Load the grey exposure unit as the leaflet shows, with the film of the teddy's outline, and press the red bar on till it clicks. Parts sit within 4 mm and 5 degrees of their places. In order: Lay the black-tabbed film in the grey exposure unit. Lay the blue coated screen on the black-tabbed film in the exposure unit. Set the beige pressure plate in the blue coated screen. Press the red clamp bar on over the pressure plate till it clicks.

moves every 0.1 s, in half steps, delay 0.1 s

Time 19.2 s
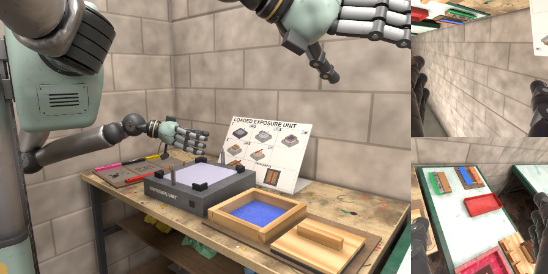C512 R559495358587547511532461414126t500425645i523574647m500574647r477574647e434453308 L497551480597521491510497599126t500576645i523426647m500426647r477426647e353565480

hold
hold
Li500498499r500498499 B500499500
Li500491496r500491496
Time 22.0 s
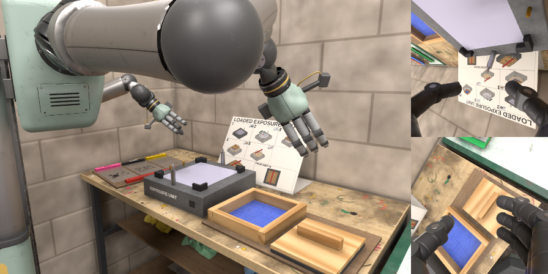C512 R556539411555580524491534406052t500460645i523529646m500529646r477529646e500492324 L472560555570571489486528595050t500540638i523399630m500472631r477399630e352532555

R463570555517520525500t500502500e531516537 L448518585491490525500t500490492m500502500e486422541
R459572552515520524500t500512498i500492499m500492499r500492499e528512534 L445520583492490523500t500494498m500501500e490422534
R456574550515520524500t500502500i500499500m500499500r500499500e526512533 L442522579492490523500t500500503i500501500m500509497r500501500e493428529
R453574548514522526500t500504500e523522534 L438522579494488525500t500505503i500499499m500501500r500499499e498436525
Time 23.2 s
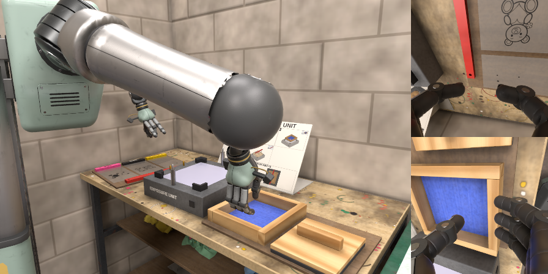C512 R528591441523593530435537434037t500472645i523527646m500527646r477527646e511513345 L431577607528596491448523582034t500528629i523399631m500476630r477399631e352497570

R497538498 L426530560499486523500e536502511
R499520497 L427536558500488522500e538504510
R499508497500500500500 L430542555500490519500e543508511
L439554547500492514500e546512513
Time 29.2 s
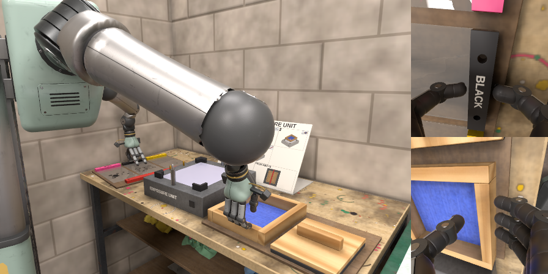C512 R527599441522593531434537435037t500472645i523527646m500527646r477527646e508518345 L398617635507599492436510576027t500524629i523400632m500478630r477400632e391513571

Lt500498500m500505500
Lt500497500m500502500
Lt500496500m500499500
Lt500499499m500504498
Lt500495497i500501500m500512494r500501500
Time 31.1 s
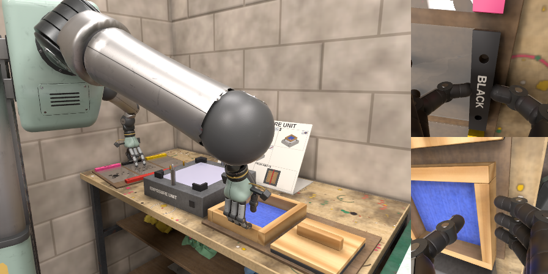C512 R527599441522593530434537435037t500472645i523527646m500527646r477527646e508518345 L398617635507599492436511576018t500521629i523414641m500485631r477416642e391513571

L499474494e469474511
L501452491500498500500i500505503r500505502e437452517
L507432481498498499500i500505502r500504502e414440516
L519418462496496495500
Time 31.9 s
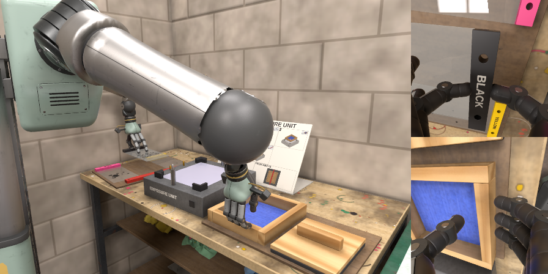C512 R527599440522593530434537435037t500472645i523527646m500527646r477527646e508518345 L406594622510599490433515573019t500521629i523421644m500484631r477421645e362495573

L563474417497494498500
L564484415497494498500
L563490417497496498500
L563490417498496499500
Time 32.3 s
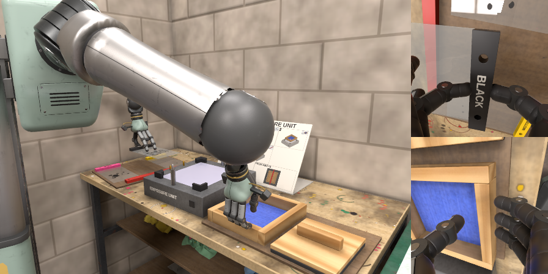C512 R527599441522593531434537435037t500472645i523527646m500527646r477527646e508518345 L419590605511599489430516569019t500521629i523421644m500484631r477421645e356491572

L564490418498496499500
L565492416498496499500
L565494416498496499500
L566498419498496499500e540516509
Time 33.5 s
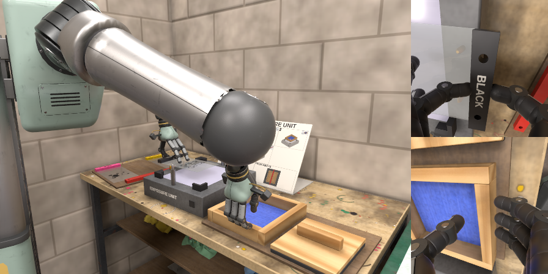C512 R528599440522593531434537435037t500472645i523527646m500527646r477527646e508518345 L459591560512599488426517566019t500521629i523421644m500484631r477421645e380503574

L504498493
L500498496
L499498497
hold
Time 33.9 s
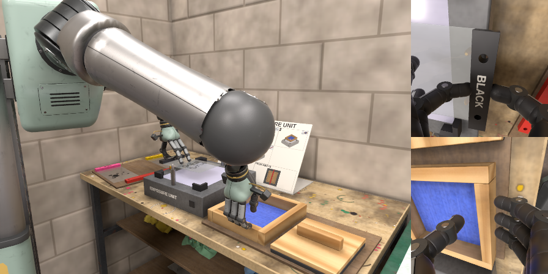C512 R527599440522593531434537435037t500472645i523527646m500527646r477527646e508518345 L461592557512599488427517566019t500521629i523421644m500484631r477421645e382504574

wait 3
L497498501
L498498503
hold
L498498499
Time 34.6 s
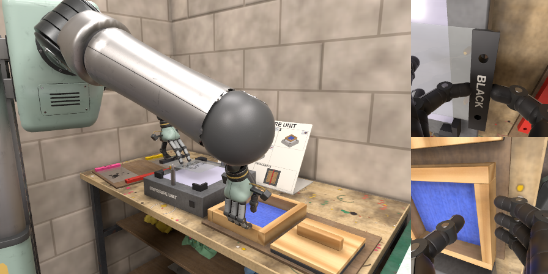C512 R527599440522593531434537435037t500472645i523527646m500527646r477527646e508518345 L461592558512599488427517566019t500521629i523421644m500484631r477421645e382504574

hold
L499498497
L503498495502498501500
L507500493
L507500493
L507500493502500501500
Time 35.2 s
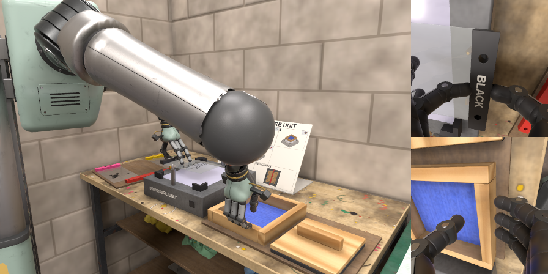C512 R527599440522593531434537435037t500472645i523527646m500527646r477527646e508518345 L462592557512599489426516565019t500521629i523421644m500484631r477421645e383504574

L507500493
L508500491502500501500
L507500493e519498500
L509500494502500501500e521492501
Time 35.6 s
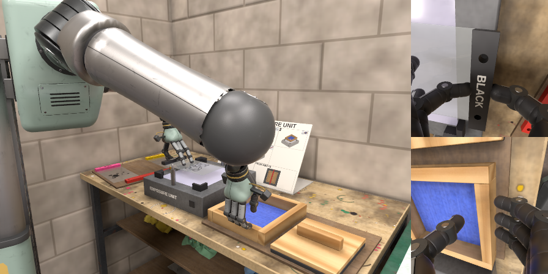C512 R527599440522593531434537435037t500472645i523527646m500527646r477527646e508518345 L464593556511599490426515565019t500521629i523421644m500484631r477421645e386505574

L509500494502498501500e522494500
L507500493502498501500e522494500
L504504493
L502506497
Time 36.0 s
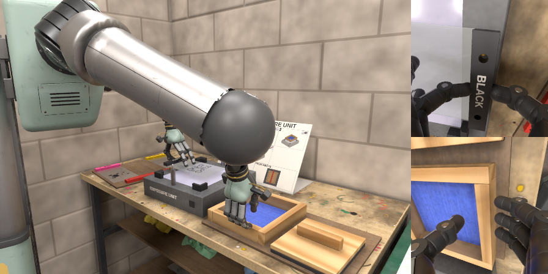C512 R528599440522593531434537435037t500472645i523527646m500527646r477527646e508518345 L466593555510599492425513565019t500521629i523421644m500484631r477421645e390504574

L499510497
L499510497
L498508499
L499510497
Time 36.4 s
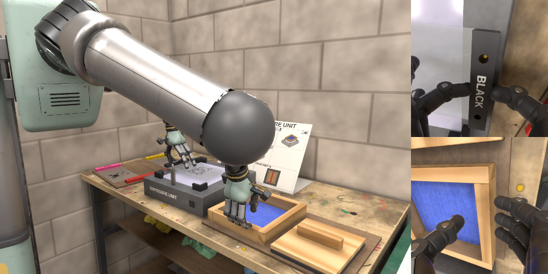C512 R527599440522593531434537435037t500472645i523527646m500527646r477527646e508518345 L467595555510599492425513565019t500521629i523421644m500484631r477421645e391504574

L499510497
L499496497500500500500t500488495m500510496r500501500
L503492495t500489496m500504502
Lt500489496m500504502
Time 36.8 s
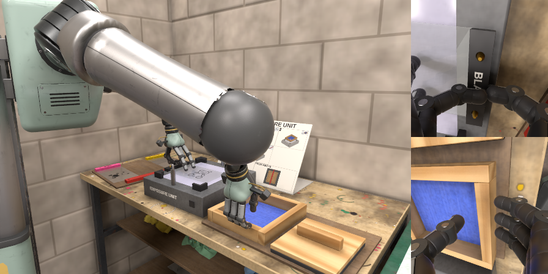C512 R527599441522593530434537435037t500472645i523527646m500527646r477527646e508518345 L466597555509599492425512565000t500516627i523422645m500500621r477422645e390505574

Lt500488494m500506499
Lt500486494m500507498
Lt500486493m500508497
Lt500486493m500508496
L510498488t500485492m500509495
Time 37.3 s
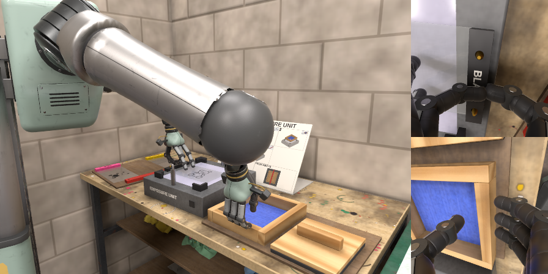C512 R527599441522593531434537435037t500472645i523527646m500527646r477527646e508518345 L466597556509599492425512565000t500514629i523422645m500501625r477423645e391505574

L514500485499502497500t500488494i500505502m500506497r500505502
L514504485t500486493i500504502m500508496r500503501
L515508484t500485492i500502501m500509495r500501501
L502498497500500500500i500499500r500498500
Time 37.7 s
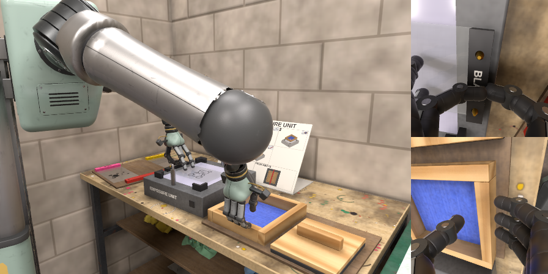C512 R527599441522593530434537435037t500472645i523527646m500527646r477527646e508518345 L466597555509599492425512565000t500515630i523425646m500501626r477425646e391505574

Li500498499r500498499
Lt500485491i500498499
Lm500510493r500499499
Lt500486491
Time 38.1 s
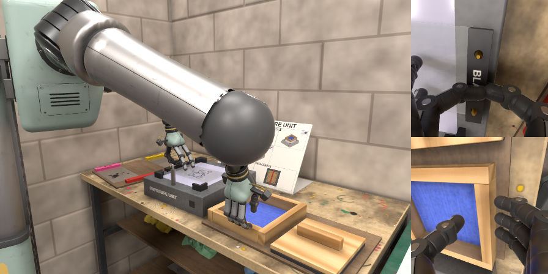C512 R528599440522593531434537435037t500472645i523527646m500527646r477527646e508518345 L465597556508599492425511565000t500514630i523424645m500501627r477424646e391505574

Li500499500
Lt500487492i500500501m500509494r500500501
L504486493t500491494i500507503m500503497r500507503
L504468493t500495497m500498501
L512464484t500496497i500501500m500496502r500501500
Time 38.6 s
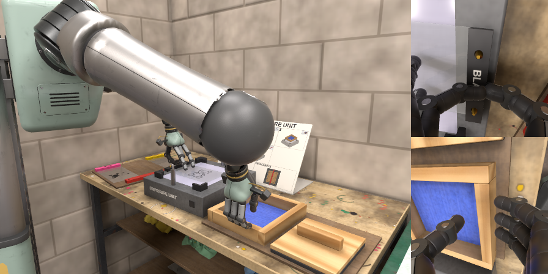C512 R527599441522593531434537435037t500472645i523527646m500527646r477527646e508518345 L465596556509599492425512565000t500514630i523424646m500501627r477423646e390505574

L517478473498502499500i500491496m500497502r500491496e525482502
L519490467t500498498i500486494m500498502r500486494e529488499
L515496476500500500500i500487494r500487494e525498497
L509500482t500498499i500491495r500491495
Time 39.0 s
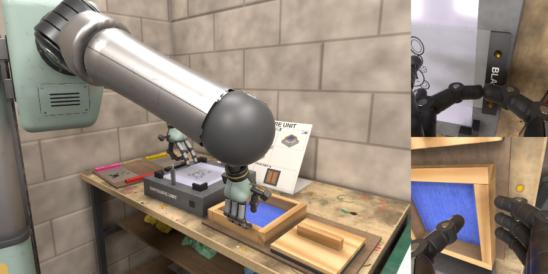C512 R527599440522593531434537435037t500472645i523527646m500527646r477527646e508518345 L469591552510599491426513566000t500512629i523423645m500497628r477423645e394502574

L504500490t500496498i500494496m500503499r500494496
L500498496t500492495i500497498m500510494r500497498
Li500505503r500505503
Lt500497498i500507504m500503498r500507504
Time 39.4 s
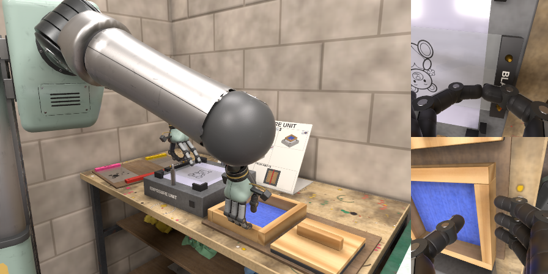C512 R527599440522593531434537435037t500472645i523527646m500527646r477527646e508518345 L471591549509599492426513566000t500511628i523411639m500497628r477411639e396502574

Lt500501500i500507504m500499501r500507504
Li500503501r500503501
R499510502 L497482501501502498500t500503500i500498499m500496501r500498499e503486502
R497526508 L496456502501508498500t500510501i500489493m500486502r500489493e505458508
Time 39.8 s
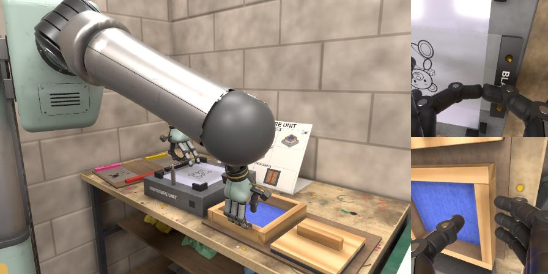C512 R527599440522593531434537435037t500472645i523527646m500527646r477527646e508518345 L471591549509599491426513566000t500511628i523418643m500496629r477418643e396502574

R496534510 L493442507507526497500t500518502i500486492m500476502r500487492e501442510
R498534506 L488440516512548496500t500519501i500487491m500477501r500487491e492444509
R499532502 L484442521514562493500i500488491r500489492e486446507
R497530498 L484444525514566493500i500495495r500491493
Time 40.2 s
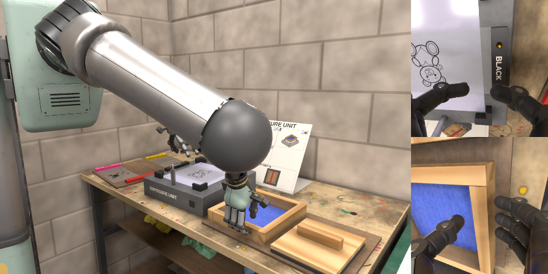C512 R527606442522593530434537435037t500472645i523527646m500527646r477527646e508521346 L470581551510599494440511579030t500524630i523404635m500477631r477406636e395492576

R496520500t500504500i500497500m500497500r500497500 L484444525516566494500t500503500i500496497m500498500
R498508499t500505500i500495500m500495500r500495500 L483446523516566494500i500497497e472458503
Rt500505500 L485446524516566494500
Rt500505500i500495500m500495500r500495500 L484444525516568494500t500499500m500501500
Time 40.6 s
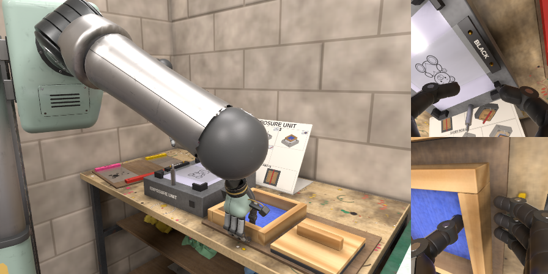C512 R527610442522593530434537435035t500473645i523526646m500526646r477526646e507523347 L467570556514599499480504598044t500532629i523400631m500470631r477398630e388483577

R498500499500498500500t500505500i500496500m500496500r500496500 L482446524516568494500i500499499
Rt500501500i500496500m500496500r500496500 L485448524517566492500
Rt500499500i500496500m500496500r500496500 L485450519520564491500
Ri500495500m500496500r500496500 L486452515524564489500
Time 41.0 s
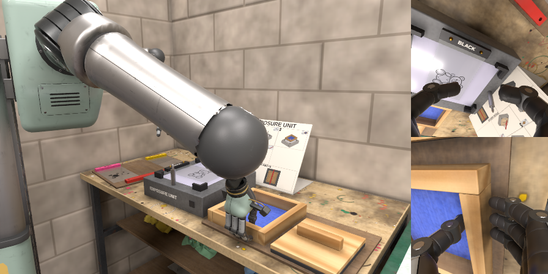C512 R527610442522593531435537434024t500477645i523520646m500520646r477520646e507523347 L464557562520598502536491593042t500531629i523398629m500471631r477397629e379478577

Ri500501500m500495500r500496500 L486458510526562488500
Ri500501500m500501500r500495500 L487464506530560486500
Rr500495500 L490468501533558485500
Rt500509498i500495499m500496499r500497499 L489474498536558485500
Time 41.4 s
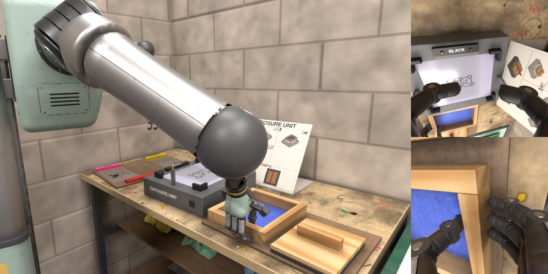C512 R527611442522593531434537434024t500475645i523519647m500517647r477516647e507523347 L461548565532594509572470563042t500531629i523398629m500471631r477397629e368478575

Rt500520492i500489496m500489496r500491496 L492476495538556481500
Rt500530486i500483494m500483494r500485493 L490478494538554481500
Rt500530485i500484494m500483494r500483493 L490478494538554481500
Ri500484494 L489478495540554483500
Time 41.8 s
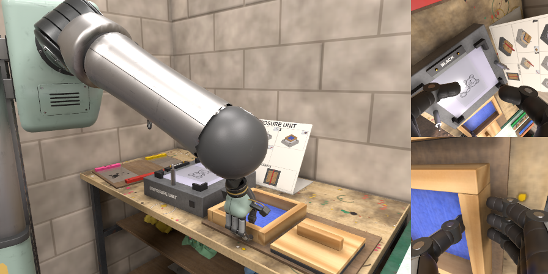C512 R527611442522593531434537434020t500479645i523517646m500516646r477515646e507523347 L460543564549586516584449517042t500531629i523398629m500471631r477397629e354480572

R498496499m500484494 L489478495541554481500
L490478494539554480500
L490478496538554481500
L490478496537554483500e436518455
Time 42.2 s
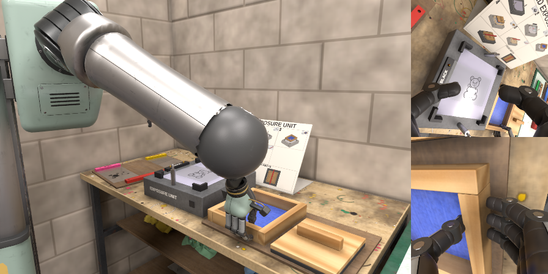C512 R527611442521593530434536434019t500479644i523516646m500515646r477515646e507523347 L459538563567573516573440467042t500531629i523398629m500471631r477397629e337484564

L492482497531544484500e455520462
L495488497521530490500e472512477
L498494496513516494500
L498496496507508497500
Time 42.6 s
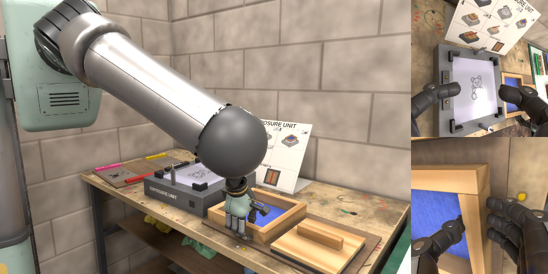C512 R527610442521593530434536434019t500479644i523516646m500515646r477515646e507523347 L458535563578563508551445434042t500531629i523398629m500471631r477397629e327487556

hold
hold
L498498499
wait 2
R499496502
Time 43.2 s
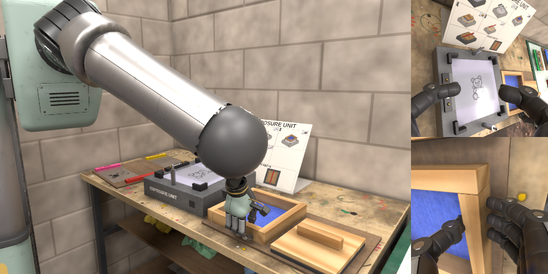C512 R527611442521593530434536434019t500479644i523516646m500515646r477515646e507523347 L458534563579561507548446431042t500531629i523398629m500471631r477397629e326487555

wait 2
R498496499
Lt500502503m500498503
Lt500510510m500487511
Lt500524516m500471516
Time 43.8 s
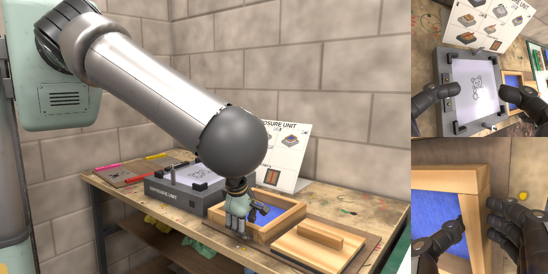C512 R527610443521593530434536434019t500479644i523516646m500515646r477515646e507523348 L458534563579562507548446431043t500531629i523398629m500471631r477397629e326487555

Lt500538514m500463513
Lt500531508m500469505
Lm500482500
Lt500512498
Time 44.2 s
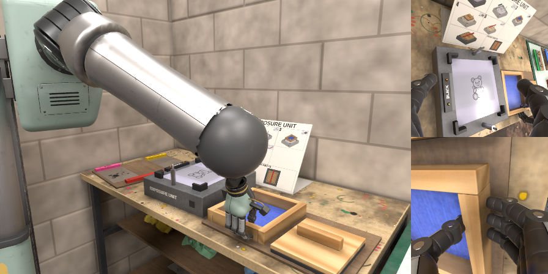C512 R527610443521593530434536434019t500479644i523516646m500515646r477515646e507523348 L458534563579562507548446431113t500564647i523398629m500433647r477397629e326487555

hold
hold
hold
R498484499 Lt500501500
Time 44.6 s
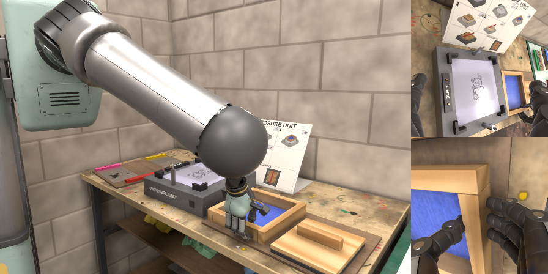C512 R527610443521593530434536434019t500479644i523516646m500515646r477515646e507523348 L458534563579562507548446431126t500575645i523398629m500426646r477397629e326487555

R498470499
R500446500
R501424503506500499500
R501404510507500500500
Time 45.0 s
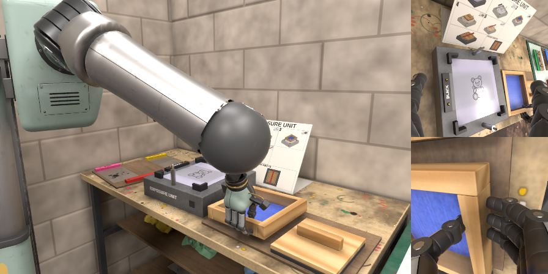C512 R527605443521593530434536434019t500479644i523516646m500515646r477515646e508521348 L458534563579562507548446431126t500576645i523398629m500426646r477397629e326487555

R496398521508498503500
R482418548508496503500
R464446572506496502500
R453470589504496500500e532510587
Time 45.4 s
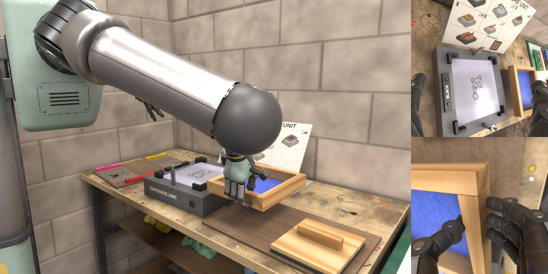C512 R526586448519592534434538435019t500479644i523516646m500515646r477514646e513516351 L458534563579561507548446431126t500576645i523398629m500426646r477397629e326487555

R448486593504496498500e537492597
R442494591504496498500e537474602
R439494589504496498500e534464607
R433496583e523468609
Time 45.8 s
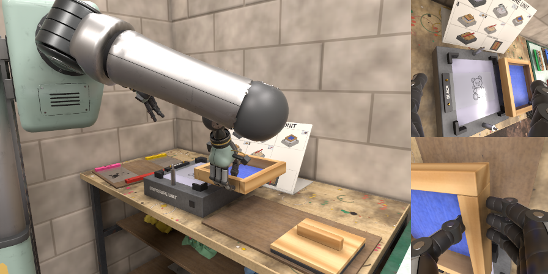C512 R515582468518592535436538433019t500479644i523516646m500515646r477514646e521515372 L458534563578562507548446431126t500576645i523398629m500426646r477397629e326487555

R430500576503498499500e511472609
R423502572e501474610
R421502568e491478611
R421502564e483482605
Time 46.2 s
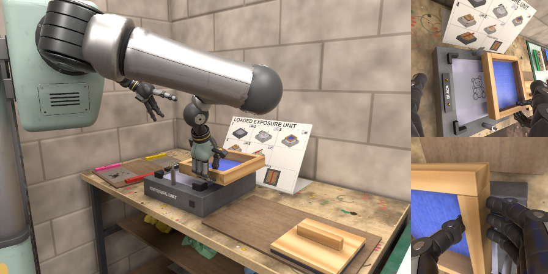C512 R500583486518592535437538432019t500479644i523516646m500515646r477514646e524508398 L458534563579561507548446431126t500576645i523398629m500426646r477397629e326487555

R427502558e478480598
R445502541e479488570
R468500524
R484496511
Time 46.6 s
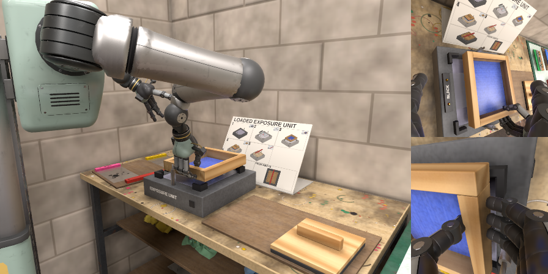C512 R486584499518592535437538432019t500479644i523516646m500515646r477514646e519504419 L458535563579562507548446431126t500576645i523398629m500426646r477397629e326487555

R492496502
hold
R498496499
R498496499506498499500
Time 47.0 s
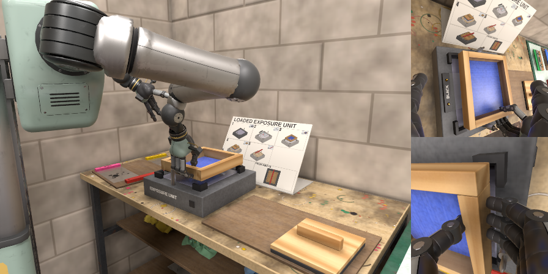C512 R484585501518592535437538432019t500479644i523516646m500515646r477514646e518504422 L458534563579562507548446431126t500576645i523398629m500426646r477397629e326487556

hold
hold
R498496496
hold
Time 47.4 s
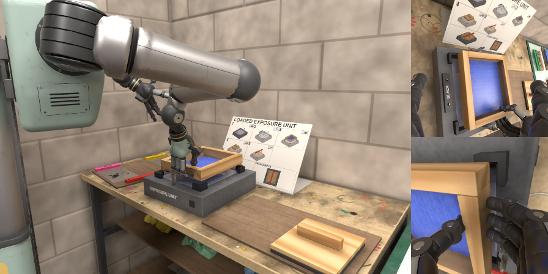C512 R484585501518591536438539432019t500479644i523516646m500515646r477514646e518504421 L458534563579561507548446431126t500576645i523398629m500426646r477397629e326487555

R496496500503500499500
R492498502499500502500t500529486i500486495m500483493r500484493e496488514
R492500502498498503500e495478518
R493500503499498502500e499478513
